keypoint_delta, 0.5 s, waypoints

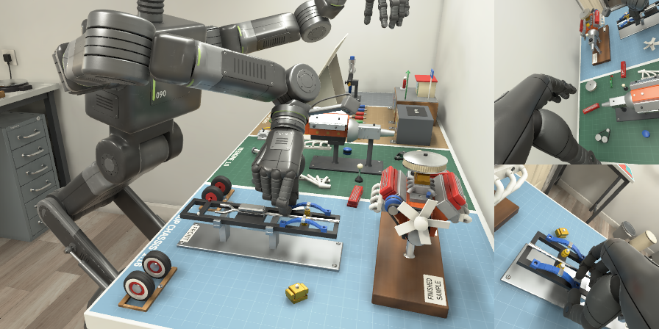R 62 341 620, 1 100 -9, -34 -8 -94, 7, tips 18 31 106, 18 61 108, 7 45 63, -10 42 56, -22 42 51. L 308 66 1054, 0 100 0, -12 0 99, 96, tips 15 12 123, 21 -106 124, 4 -106 125, -13 -107 122, -28 -104 102. Base. Camera 1181, -1 38 93, 100 2 0

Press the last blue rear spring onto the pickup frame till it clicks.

R510482502500501504498500496t500499500i499504500m499499510r500498508l501498505 L500500500 B500500500
